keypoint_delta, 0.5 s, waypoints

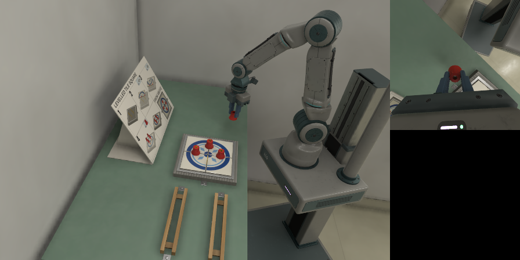R 237 805 1151, 0 100 0, 62 0 -78, 26. Base. Camera 915, 5 62 78, 100 -7 0

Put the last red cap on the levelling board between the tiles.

R459503416494501465505501537
